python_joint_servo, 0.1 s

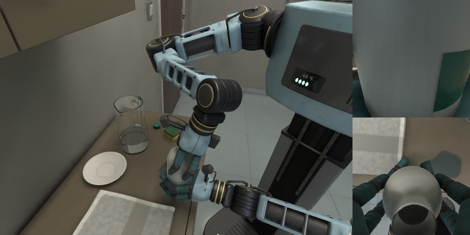R joints 66 44 -81 129 -123 106 36, 389 -159 180, 22 -22 -95, -72 -70 0, 55, tips 19 -35 130, 19 37 131, -19 37 131, -19 -36 131. L joints 21 11 -76 80 -115 -18 -130, 410 -193 107, 54 -84 0, -84 -54 0, 25, tips 19 20 129, 19 -21 129, -19 -23 129, -19 19 129. Torso joints 768. Camera 606 106 582, -48 -64 -60, -80 59 1
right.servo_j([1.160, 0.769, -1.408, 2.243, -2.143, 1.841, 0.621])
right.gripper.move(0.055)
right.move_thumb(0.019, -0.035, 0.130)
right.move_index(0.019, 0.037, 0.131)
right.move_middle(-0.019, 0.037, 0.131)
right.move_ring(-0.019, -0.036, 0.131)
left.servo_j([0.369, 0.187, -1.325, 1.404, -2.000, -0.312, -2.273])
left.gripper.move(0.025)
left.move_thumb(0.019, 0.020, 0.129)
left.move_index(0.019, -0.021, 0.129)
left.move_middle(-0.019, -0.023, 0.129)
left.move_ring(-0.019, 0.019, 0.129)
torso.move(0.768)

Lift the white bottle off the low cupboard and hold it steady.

right.servo_j([1.264, 0.772, -1.421, 2.262, -2.042, 1.851, 0.642])
right.gripper.move(0.068)
right.move_thumb(0.019, -0.045, 0.130)
right.move_index(0.019, 0.046, 0.131)
right.move_middle(-0.019, 0.046, 0.131)
right.move_ring(-0.019, -0.045, 0.131)
left.servo_j([0.366, 0.188, -1.320, 1.409, -1.997, -0.307, -2.279])
left.gripper.move(0.010)
left.move_thumb(0.019, 0.010, 0.126)
left.move_index(0.019, -0.006, 0.124)
left.move_middle(-0.019, -0.011, 0.126)
left.move_ring(-0.019, 0.007, 0.125)
